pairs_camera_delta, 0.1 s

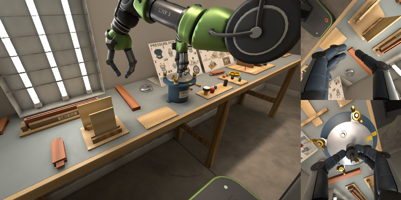R 158 -164 773, 6 90 43, 21 41 -89, 22, tips 0 -19 144, 12 17 145, -12 22 148. L -105 -104 557, 3 87 50, -97 -10 24, 19, tips 0 18 145, 12 -18 147, -12 -17 147. Base. Camera 428, -4 -87 -50

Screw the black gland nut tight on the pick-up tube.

R: position x=-3 y=-1 z=-2 rotation rx=+0.1 ry=+0.0 rz=+0.2 grip=+5 thumb thumb_x=+0 thumb_y=-3 thumb_z=+0 index index_x=+0 index_y=+3 index_z=+0 middle middle_x=+0 middle_y=+3 middle_z=+0 | L: position x=-1 y=+0 z=+0 grip=-1 thumb thumb_x=+0 thumb_y=+0 thumb_z=+0 index index_x=+0 index_y=+0 index_z=+0 middle middle_x=+0 middle_y=+0 middle_z=+0 | base forward=+0 left=+0 turn_left=+0.0
